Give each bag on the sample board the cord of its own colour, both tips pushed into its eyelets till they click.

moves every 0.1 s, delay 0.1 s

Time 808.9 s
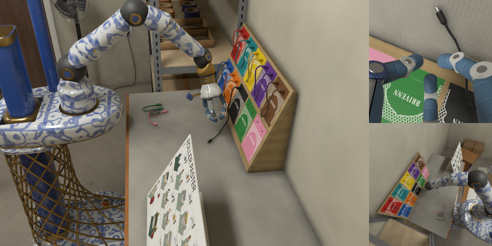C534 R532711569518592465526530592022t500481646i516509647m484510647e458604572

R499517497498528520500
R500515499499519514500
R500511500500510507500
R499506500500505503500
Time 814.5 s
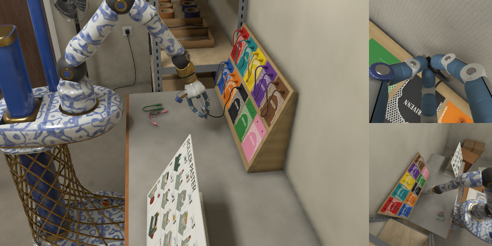C534 R519709578540591487476524594008t500487647i511503648m489503648e444589570

R491485513519482488500e483488507
R491485513520483488500e490494500
R493484511521484488500
R494485510521485488500
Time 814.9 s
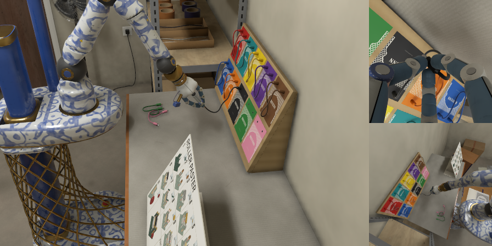C534 R515701585555580525453504588007t500487647i511503648m489503648e436584571

R494486511522485488500
R496486512523484488500
R503486509524482487500
R512487505526481486500
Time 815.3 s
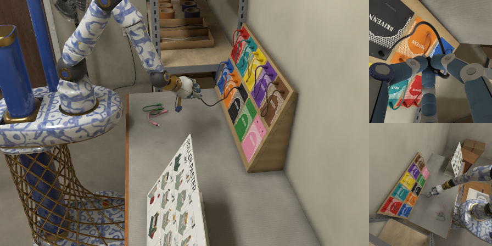C534 R512693592556555561432488573007t500487647i511503648m489503648e439587561

R528493495519487490500
R545499485508495496500
R553502481
R555503480501500500500
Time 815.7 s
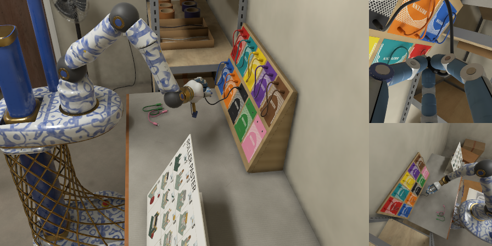C534 R523688592548530583418482554007t500487647i511503648m489503648e452601551

R552505482
R547507487
R537508494
R525508499
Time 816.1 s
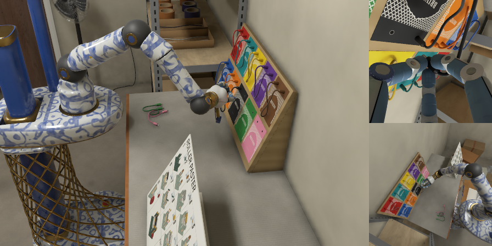C534 R545690585546529584417481552007t500487647i511503648m489503648e461614549

R514505500
hold
hold
R501501499
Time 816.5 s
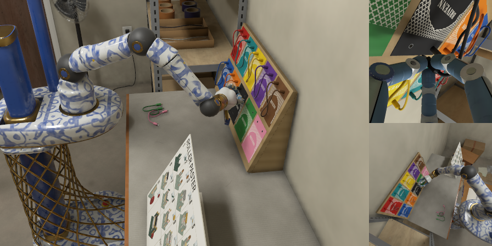C534 R552692585547529583417481553007t500487647i511503648m489503648e464620549

hold
R500500499500501500500
hold
R500500500
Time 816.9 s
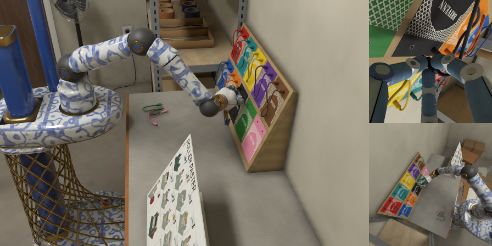C534 R552692585548529583418481554007t500487647i511503648m489503648e464619549

hold
R502501498
R505501496500499500500
R507502496
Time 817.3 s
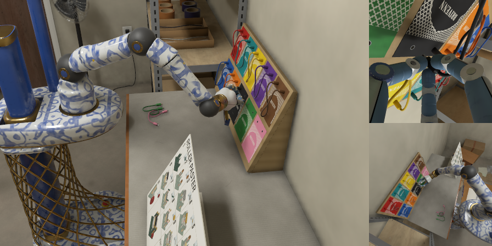C534 R553692584548529583418481554007t500487647i511503648m489503648e464620549

R507503498500499500500
hold
hold
R500499500
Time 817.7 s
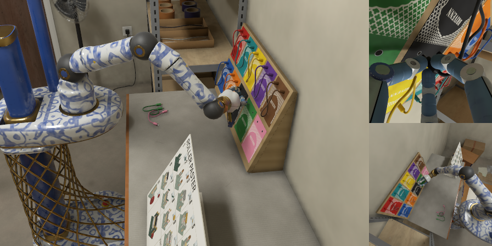C534 R555693583547529584417481553007t500487647i511503648m489503648e466623549

hold
hold
R501500501
R503499502
R504499502
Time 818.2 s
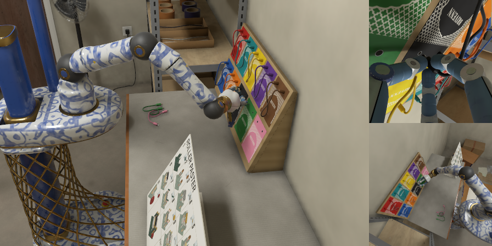C534 R556693584547529584417481553007t500487647i511503648m489503648e466623549

R503500501
R502501500
R502501500
hold
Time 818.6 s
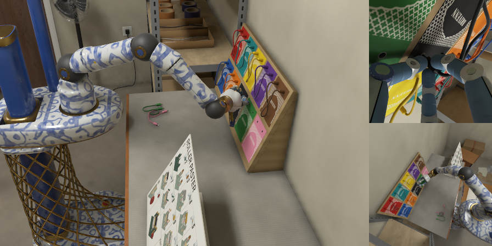C534 R557693584547529584417481553007t500487647i511503648m489503648e466624549

R501500501t500499500
hold
hold
hold
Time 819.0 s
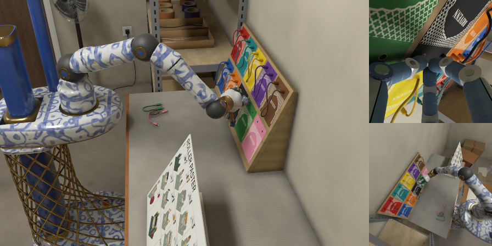C534 R557693584547529584417481553002t500486647i506502646m494502646e467625549

hold
hold
hold
hold
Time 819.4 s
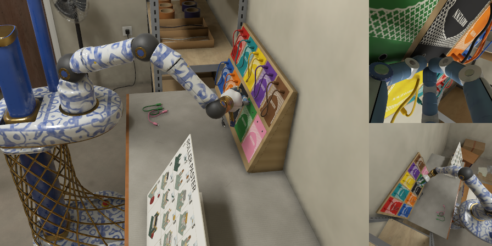C534 R557693584547529584417481553002t500486647i506502646m494502646e467625549

hold
hold
hold
hold
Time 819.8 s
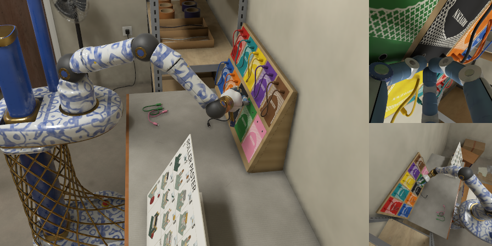C534 R557693584547529583417481553002t500486647i506502646m494502646e467625549

hold
hold
hold
hold
